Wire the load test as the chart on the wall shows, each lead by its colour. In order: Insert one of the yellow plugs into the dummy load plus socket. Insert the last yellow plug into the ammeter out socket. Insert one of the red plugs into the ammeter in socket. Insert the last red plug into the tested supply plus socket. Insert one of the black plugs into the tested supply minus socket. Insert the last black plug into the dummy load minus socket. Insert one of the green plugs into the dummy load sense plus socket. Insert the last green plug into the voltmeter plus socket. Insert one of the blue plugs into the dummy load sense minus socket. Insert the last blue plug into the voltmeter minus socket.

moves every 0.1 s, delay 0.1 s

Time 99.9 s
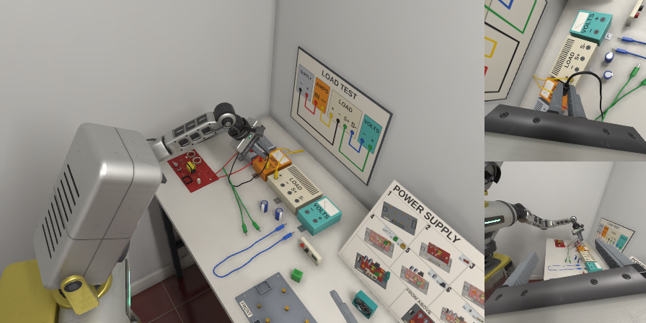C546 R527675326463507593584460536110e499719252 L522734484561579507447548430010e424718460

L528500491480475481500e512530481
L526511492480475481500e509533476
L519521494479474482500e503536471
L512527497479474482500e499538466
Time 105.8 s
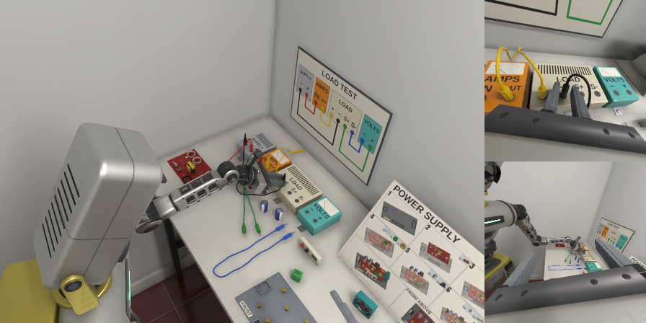C546 R527675326463507593584460536110e499719252 L536762479585545526529500404021e427749431

L500503500500500500479
hold
hold
hold
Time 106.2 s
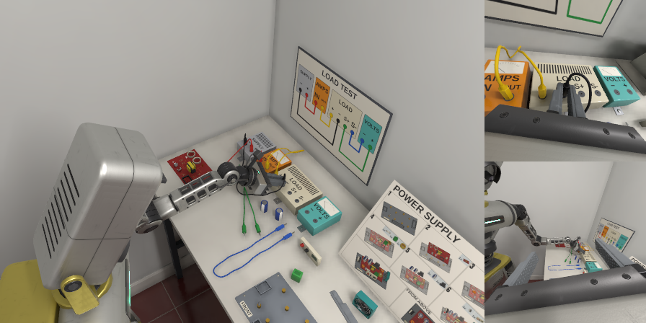C546 R527675326463507593584460536110e499719252 L536763479585545526529500404010e427749431

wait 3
L500501500
L500502500
hold
hold
L500505499500500499500
L500508499501500498500
L499513499500500500500
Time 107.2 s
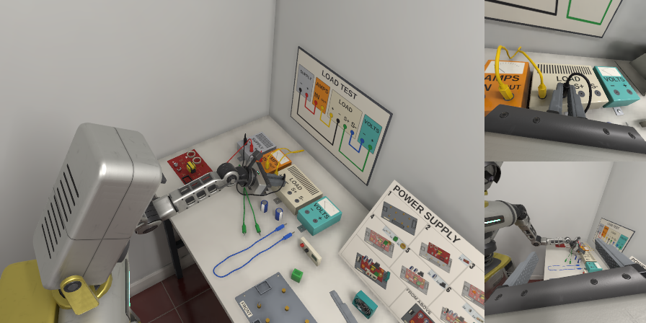C546 R527675326463507593584460536110e499719252 L536763479586543526529500404010e427749430

L499518499499501503500
L500519499498501504500
L500519499498500505500
hold
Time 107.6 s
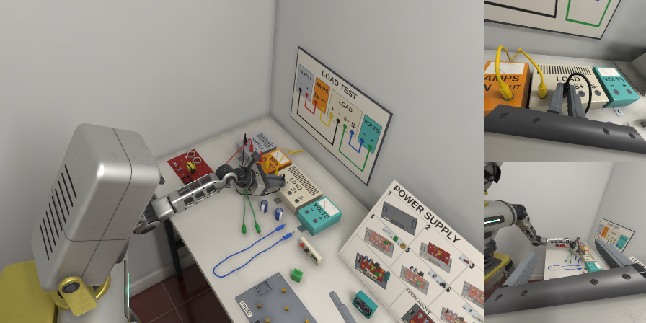C546 R527675325464507593584460536110e499719252 L536763479587541526528500404010e426749430

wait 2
L500510499499500503500
L500506500499500501500
L500502500
L500499500
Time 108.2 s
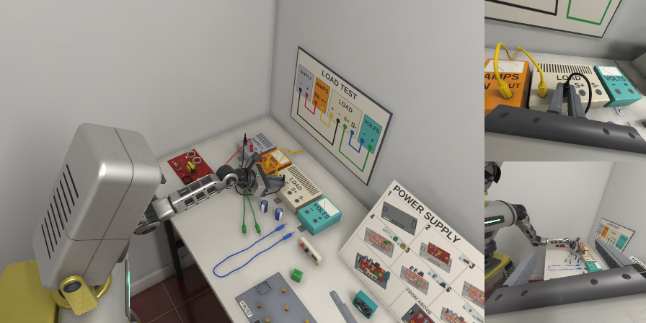C546 R527675326463507593584460536110e499720252 L536764479587542526529500404010e426749430

L500498500500500500500
hold
hold
L499498499500500500514
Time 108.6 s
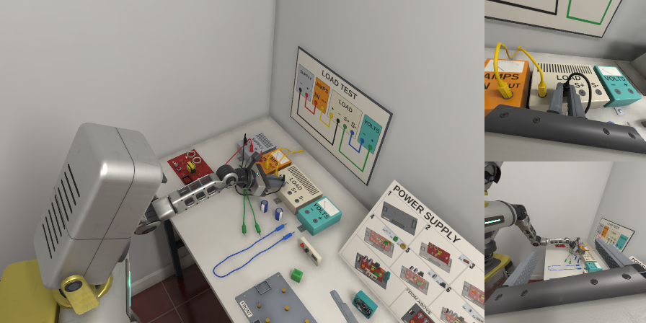C546 R527675326463507593584460536110e499719252 L536764479587542526529500404010e426749430

hold
hold
L499501500
hold
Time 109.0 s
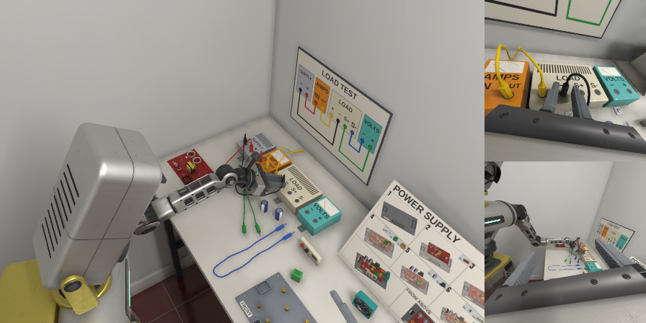C546 R527675326463507593584460536110e499719252 L536764479587542526529500404024e425749430

hold
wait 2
L496496499
L491491497
L486483495
